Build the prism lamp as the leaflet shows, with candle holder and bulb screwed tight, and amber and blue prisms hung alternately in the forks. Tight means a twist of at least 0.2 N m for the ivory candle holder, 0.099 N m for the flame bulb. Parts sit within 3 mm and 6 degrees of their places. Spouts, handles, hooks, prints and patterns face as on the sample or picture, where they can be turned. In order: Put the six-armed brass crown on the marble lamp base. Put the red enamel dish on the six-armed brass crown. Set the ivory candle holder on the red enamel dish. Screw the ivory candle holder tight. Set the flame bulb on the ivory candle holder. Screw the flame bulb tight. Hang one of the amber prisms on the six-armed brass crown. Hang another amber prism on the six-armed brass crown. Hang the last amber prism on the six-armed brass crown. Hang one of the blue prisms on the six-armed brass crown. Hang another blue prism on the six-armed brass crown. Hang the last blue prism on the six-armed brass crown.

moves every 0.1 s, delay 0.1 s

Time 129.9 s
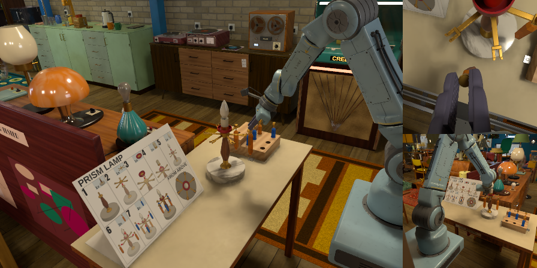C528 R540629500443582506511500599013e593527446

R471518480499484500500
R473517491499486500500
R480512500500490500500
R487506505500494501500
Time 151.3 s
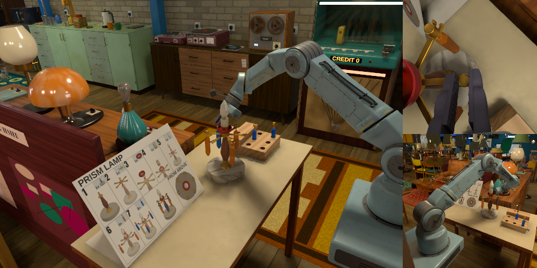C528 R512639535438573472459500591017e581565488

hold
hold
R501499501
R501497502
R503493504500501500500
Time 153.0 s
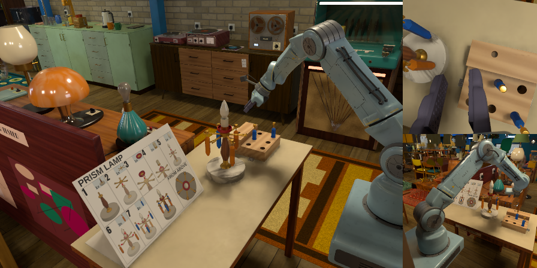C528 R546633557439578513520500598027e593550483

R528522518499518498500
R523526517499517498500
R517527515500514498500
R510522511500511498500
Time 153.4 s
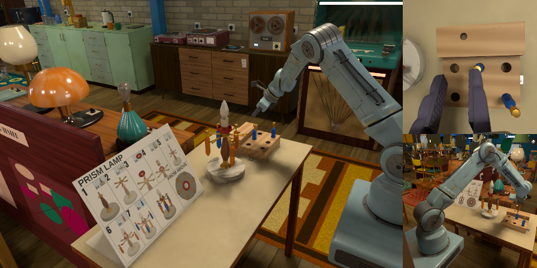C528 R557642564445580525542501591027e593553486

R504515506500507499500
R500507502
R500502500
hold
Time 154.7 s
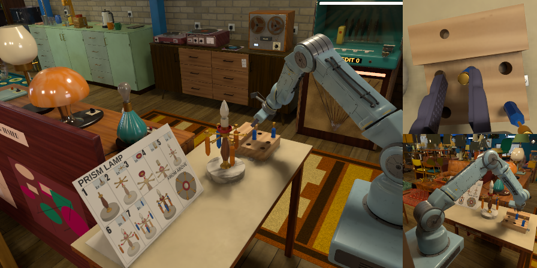C528 R557657567450581531552500585027e590561491

hold
hold
R500500500500500500473
hold
hold
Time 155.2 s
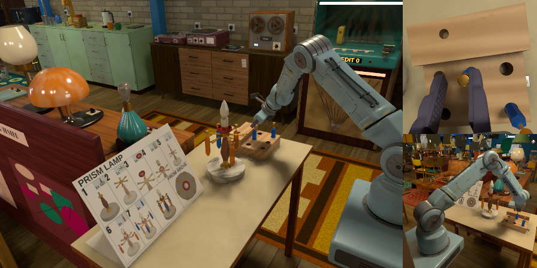C528 R557658567450580531552500585027e590562491

hold
hold
hold
hold
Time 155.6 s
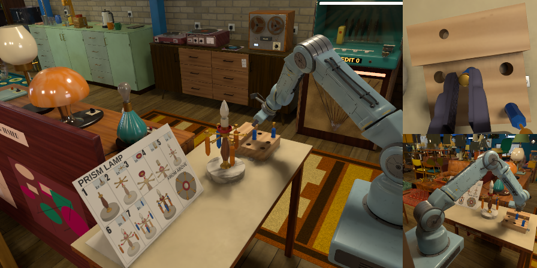C528 R557658567449580531552500585013e590562491

R500496500
R500491500
R500482500
R500473499
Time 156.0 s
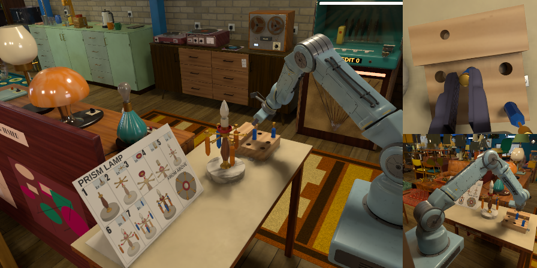C528 R557656567450581531552500585012e590561491

R502467493500498500500
R505467486500496500500
R509472475500495500500
R511479463499494500500
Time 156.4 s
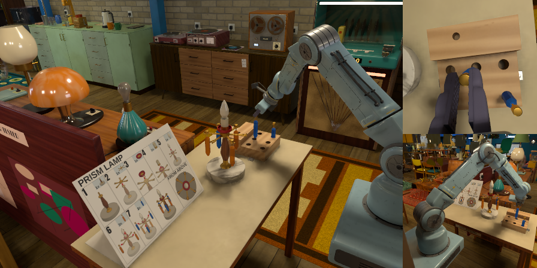C528 R558643564449581530550500587012e592552485

R510489456499493500500
R507496453500492500500e510477477
R498499451500492500500
R488500451500493500500
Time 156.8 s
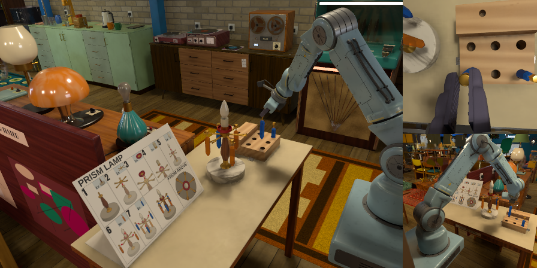C528 R562637546446580524541500591012e598540475

R479501453499493500500
R475501458499493500500
R472501462500493499500
R472500466500494500500
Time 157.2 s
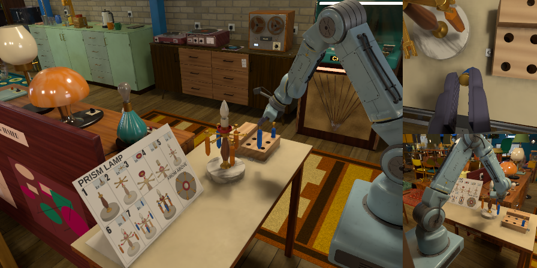C528 R554637525443581518531500595012e597534465

R478501475500496500500
R486501484500498500500
R493500492
hold
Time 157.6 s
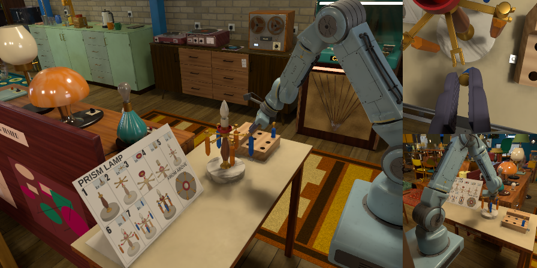C528 R544637514443581515524500597012e594533460

R500499501500499500500
hold
R500500500
hold
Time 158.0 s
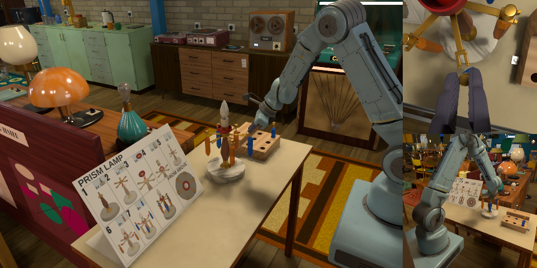C528 R543637514443581514524500597012e594533460

R498500500
R496500500
R492500501
R490501501
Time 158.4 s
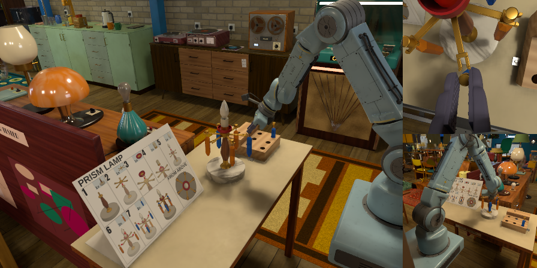C528 R542637514443581514524500597012e593533460

R489501501
R490502502
R493503502
R496504501
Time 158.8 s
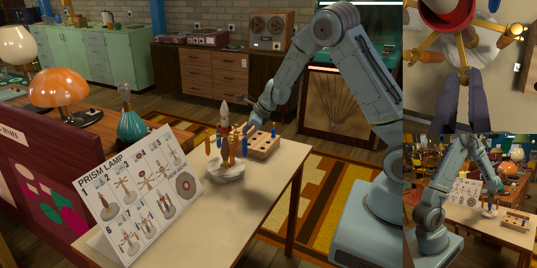C528 R537638514443581514524500597012e591534460

R498503500
R499502500
hold
hold
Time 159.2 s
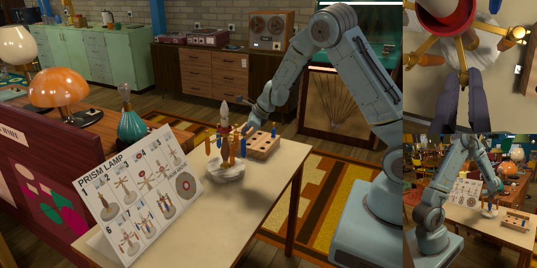C528 R537639514443581514524500597012e589536461

hold
R500500500500500500515
hold
hold
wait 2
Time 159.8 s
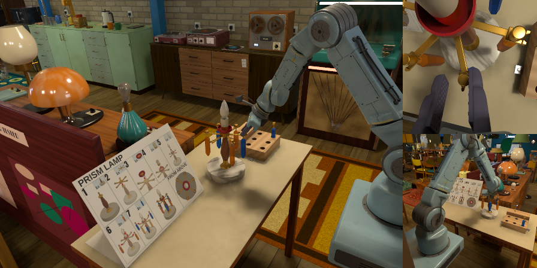C528 R537639514443581514524500597028e589536461

hold
hold
R501499500
R503495501500501500500
R506490502500502500500
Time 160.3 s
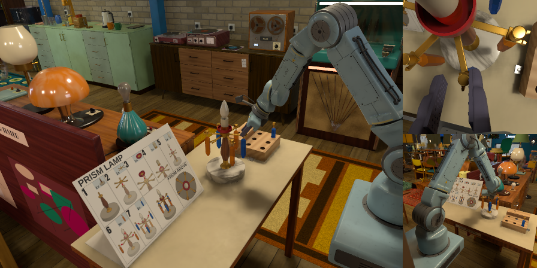C528 R537639514443581514524500597028e590535461

R512485505500505501500
R519479511500510501500
R526480520500514501500
R531485528501516501500
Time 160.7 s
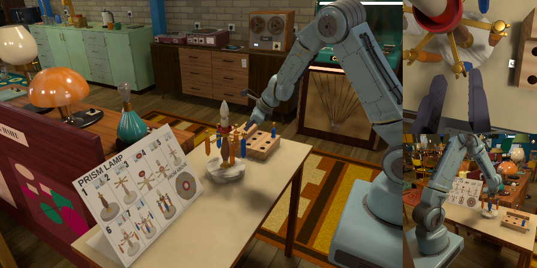C528 R541634516443580517529500596028e594532458

R532493535501518501500
R532499538501518501500
R531504538501518501500
R532508538501518501500
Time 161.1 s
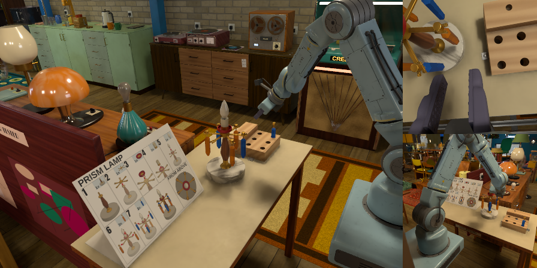C528 R554629529448579532552500585028e598530459

R531511537501518501500
R530514537502518501500
R529517536502518501500
R528520535502518501500
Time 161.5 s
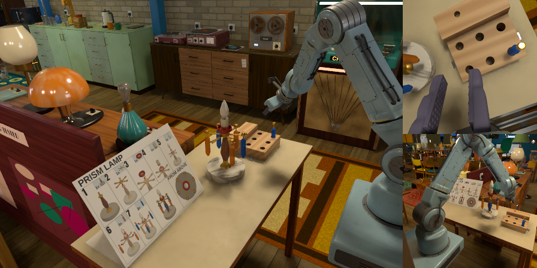C528 R570633548459577548576500565028e596535467

R524523533502517500500
R520526530501516500500
R514524523501513500500
R508519516501509500500
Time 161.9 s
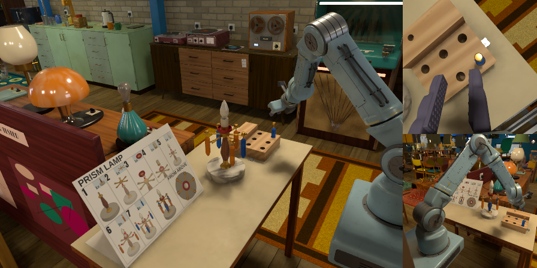C528 R581643562472576558590500543028e591545477

R502511507501504500500
R500505503
hold
hold
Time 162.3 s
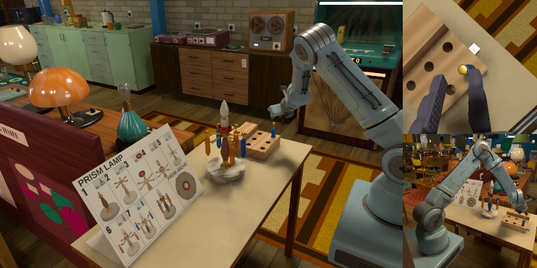C528 R583649567477576561593500536028e587552480

hold
R499503500
R498506502
R496511504
R496515505
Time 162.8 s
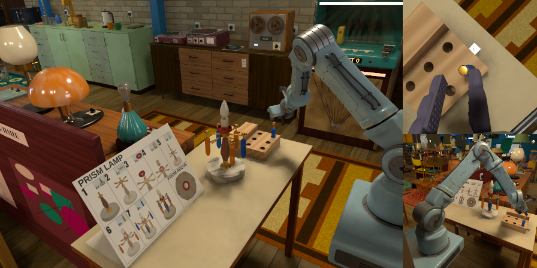C528 R583650567477576561593500536028e586553481

R495515505
R496512503
R498508502
R499505501
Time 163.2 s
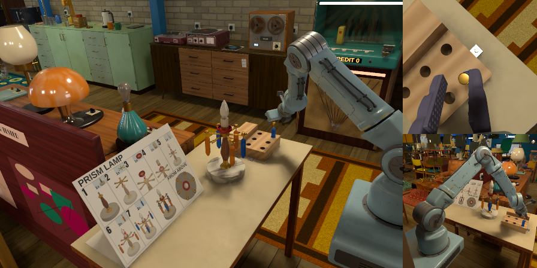C528 R581656569477576561593500536028e583558483

hold
hold
R500499500500500500473
hold
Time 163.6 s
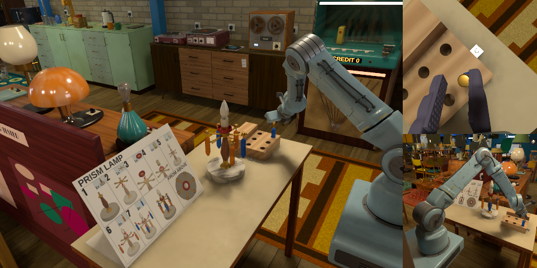C528 R580658569477575561593500536028e582559484

hold
hold
hold
hold
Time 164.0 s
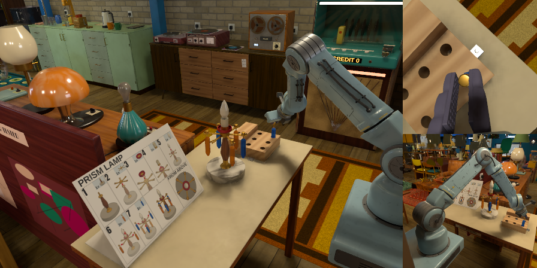C528 R580658569477576561593500536013e582559484

hold
R500496500
R500490500
R500479500
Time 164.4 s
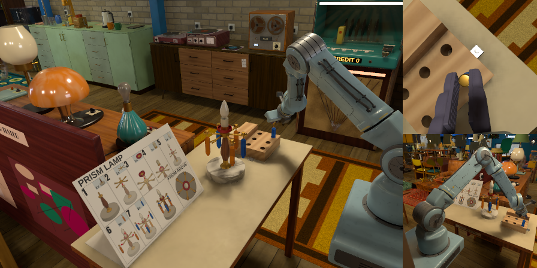C528 R580656569477576561593500536013e582559483

R499470500
R496461500500499500500
R493457499500498500500
R487458498500497501500
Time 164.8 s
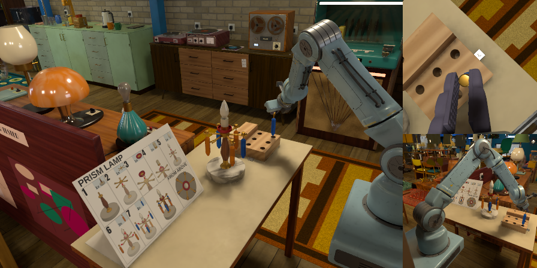C528 R580645569476576561593500536013e590549480

R482464497500496501500e508482484
R475468495500496500500e486491478
R465472490500496499500e476496475
R457475489501496500500e474500475
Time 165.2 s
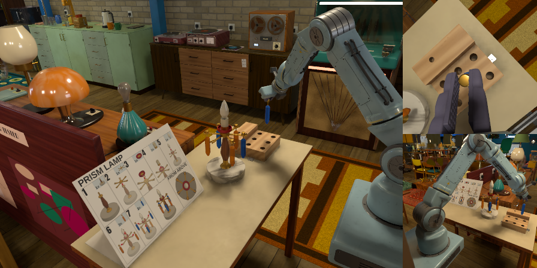C528 R570626567472575559591500542013e594540473

R452481488500495500500e472504478
R449487488500495500500
R449492488500496500500
R449496487500496500500
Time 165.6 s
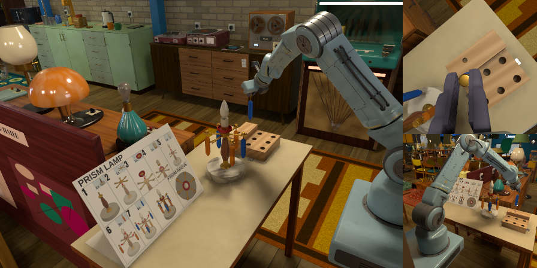C528 R551619562469575558588500548013e582542463

R449498486500495500500
R448499485500495500500
R449501485501496500500
R449502484501495500500
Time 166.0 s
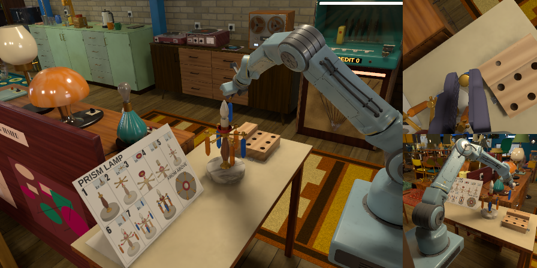C528 R525618555465576555584500554013e569549457

R450502483500495501500
R452502480500495501500
R453504476500495500500
R457506471500496500500
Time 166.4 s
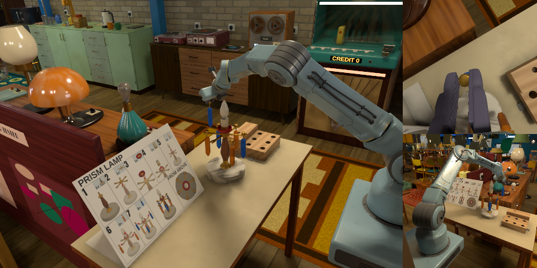C528 R503619547460575552579500561013e560557451

R463509466500495500500
R471511460500495500500
R480513456500495500500
R487516452500495500500
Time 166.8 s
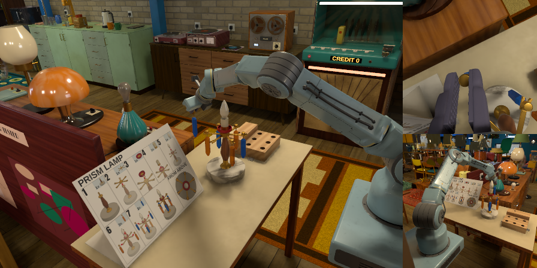C528 R488624531457576549575500566013e553562443

R497516451500496500500
R507517452500496500500
R517517455500495500500
R522515463500495500500
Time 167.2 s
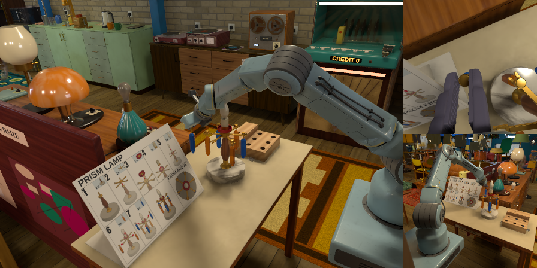C528 R488631510453575546570500571013e555556431

R521511476
R518508488499498500500
R517508491499497500500
R518505494e527486535
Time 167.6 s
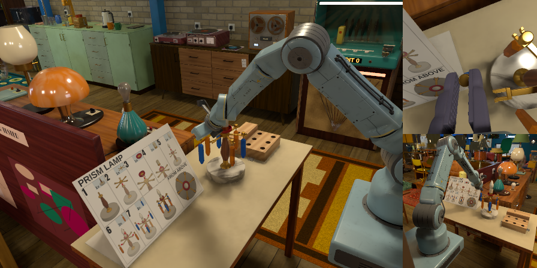C528 R496636501451575544567500574013e566544437

R516503498500498500500e521491526
R510502499e514495517
R505501501
hold
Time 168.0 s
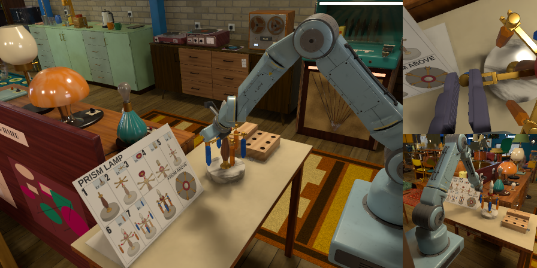C528 R502637500450575543565500576013e576540449

hold
R502500502
R504500503
R506499505
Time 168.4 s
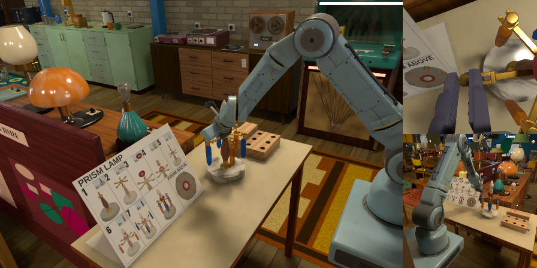C528 R503637500450575543565500576013e576539450

R508499506
R509500508
R508502508
R505503506
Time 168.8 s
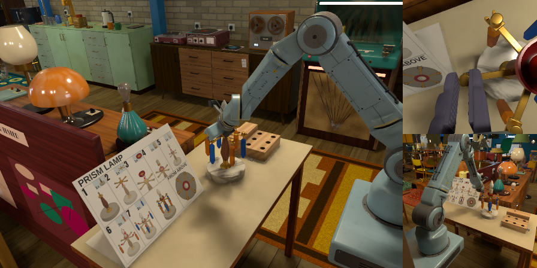C528 R506637503450575543565500576013e579539454

R502504503
R501503501
R501503500
hold
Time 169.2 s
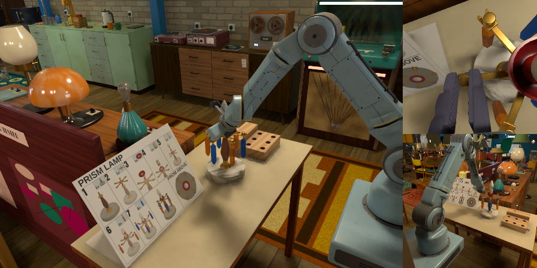C528 R507639504450575543565500576013e581539457

hold
hold
R499500500500500500515
hold
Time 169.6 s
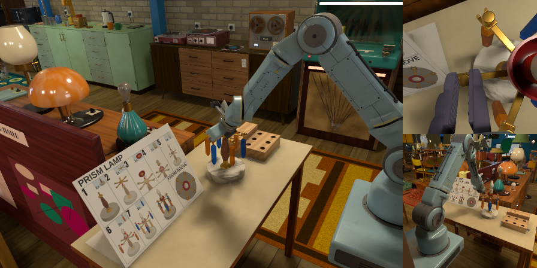C528 R507639504450575543565500576013e581540458

R500500500
hold
hold
R501499500
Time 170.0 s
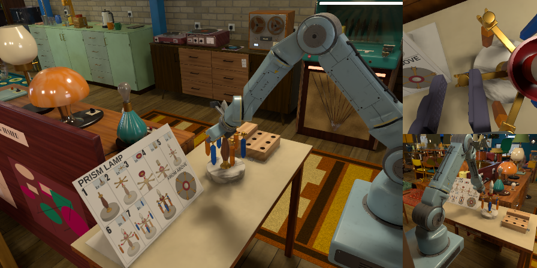C528 R507639504450575543565500576028e581540457

R502498500
R504494498
R508488496
R515481490
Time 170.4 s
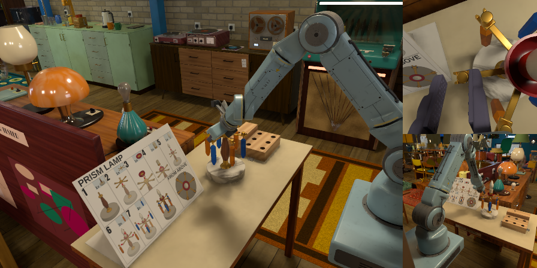C528 R509637504450575543565500576028e582539457

R522477485500500500540
R527474481500500500540
R529474481500500500540
R522480485500500500536
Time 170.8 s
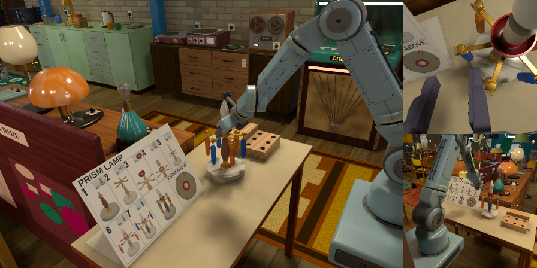C528 R519627497450575543565500576042e591530449

R514486491
R506494496
hold
hold
